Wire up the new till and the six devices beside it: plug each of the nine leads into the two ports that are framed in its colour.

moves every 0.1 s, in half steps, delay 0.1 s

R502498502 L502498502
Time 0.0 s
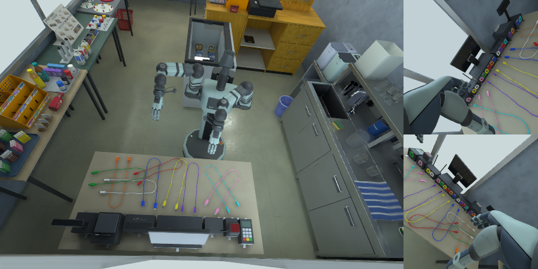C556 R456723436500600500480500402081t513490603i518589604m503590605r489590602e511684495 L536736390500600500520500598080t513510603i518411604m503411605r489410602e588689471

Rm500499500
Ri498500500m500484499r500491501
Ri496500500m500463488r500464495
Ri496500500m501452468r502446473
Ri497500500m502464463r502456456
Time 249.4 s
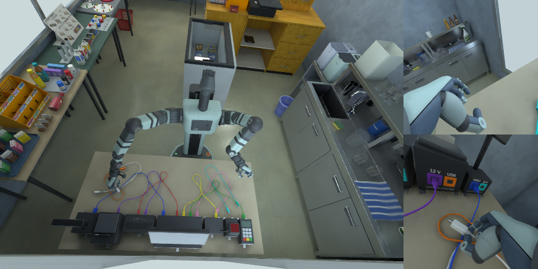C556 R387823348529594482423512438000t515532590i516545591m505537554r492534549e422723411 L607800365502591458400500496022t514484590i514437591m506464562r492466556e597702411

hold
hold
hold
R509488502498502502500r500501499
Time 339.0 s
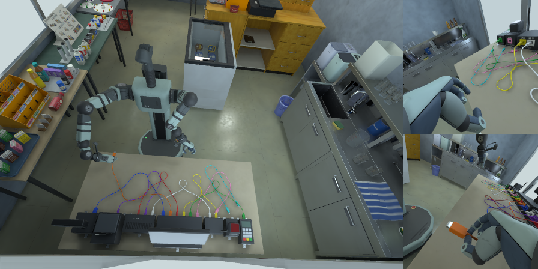C556 R371814400511592538596500470000t514530590i516545591m505538554r492536547e336730450 L506800407500591458400500502021t514484590i513437591m505464562r492466555e502703452

R499456494502560500500
R499476494504562499500
R499490496504562497500e461490547
R499496496502562498500
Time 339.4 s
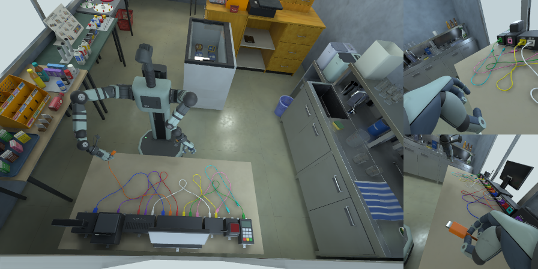C556 R371806399529591530572500430000t514530590i516545591m505538554r492536547e328724461 L507800407500591458400500502021t514484590i513437591m505464562r492466555e502703452

R501498496500562498500
R502498498500564498500
R502498498502564500500
R501498496502562500500
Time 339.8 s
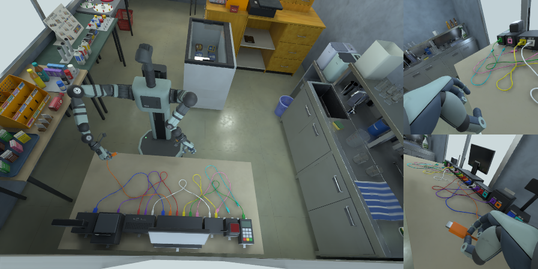C556 R372806397541590513531500405000t514530590i516545591m505538554r492536547e322722469 L506800407500591458400501502021t514484590i513437591m505464562r492466555e502703452

R501498496500562498500
R501498496498562498500
R503498495498562498500
R504500497500562498500
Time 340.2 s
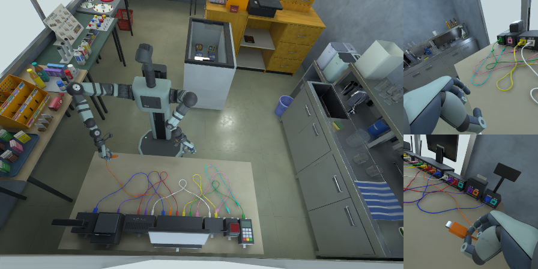C556 R372806396544589495490500401000t514530590i516545591m505538554r492536547e323721470 L506800407500591458400501502021t514484590i513437591m505464562r492466555e502703452

R504500497500564498500e550476457
R505500497500564498500
R505498497500562498500t501505498i501495497
R505498497498562498500
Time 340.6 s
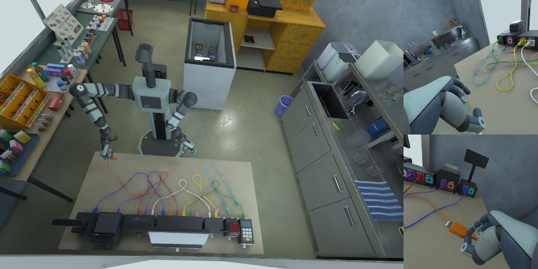C556 R372806394537589472440500420000t514530590i516545591m505538554r492536547e339713459 L506800407500591458400501502021t514484590i513437591m505464562r492466555e502703452

R505498497498564498500t501506498i501494497m500500499
R505498495498564498500t501507497i501493496
R505500495498566498500t502508497i502492496
R503500495498564498500t502509496i502492495
